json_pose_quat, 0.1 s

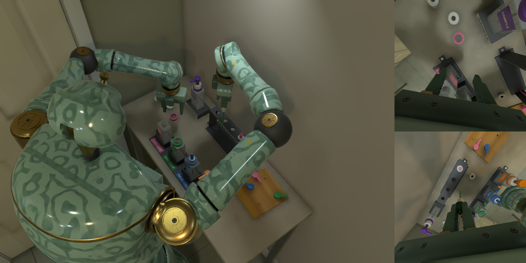R 524 -106 1125, 1 0 -100, -93 -36 -1, 11. L 502 106 965, -1 0 -100, 37 -93 -1, 58. Base. Camera -161 -427 2025, 48 31 -82, 53 -85 -1
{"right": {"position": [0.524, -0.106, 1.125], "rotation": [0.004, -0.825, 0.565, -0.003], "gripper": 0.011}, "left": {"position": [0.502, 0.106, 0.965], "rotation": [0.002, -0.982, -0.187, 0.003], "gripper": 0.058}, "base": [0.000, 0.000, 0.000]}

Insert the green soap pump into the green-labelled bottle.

{"right": {"position": [0.483, -0.067, 1.128], "rotation": [0.003, -0.825, 0.564, -0.001], "gripper": 0.008}, "left": {"position": [0.528, 0.127, 0.926], "rotation": [-0.001, -0.955, -0.296, -0.001]}}
